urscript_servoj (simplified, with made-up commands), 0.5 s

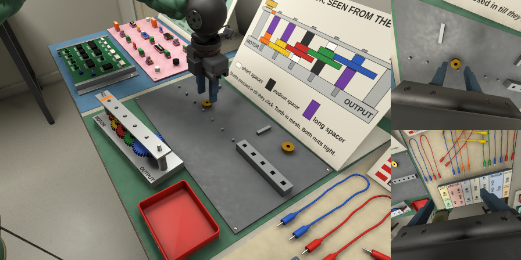R joints 135 67 -109 103 -68 108 -144, 659 -479 282, 0 0 -100, 0 -100 0, 110. L joints 114 34 -109 107 107 -79 72, 730 66 44, -1 0 -100, 7 -100 0, 40. Torso joints 482. Camera 421 -437 485, 34 63 -70, 86 -51 -4
right: servoj([2.3595, 1.1722, -1.9060, 1.7970, -1.1931, 1.8855, -2.5075])
right: rq_move(0)
left: servoj([1.9828, 0.5867, -1.9096, 1.8640, 1.8698, -1.3798, 1.2603])
left: rq_move(162)
set_torso([0.482])

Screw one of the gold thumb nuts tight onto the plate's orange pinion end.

left: servoj([1.9519, 0.5867, -1.9200, 1.8728, 1.8360, -1.3563, 1.2719])
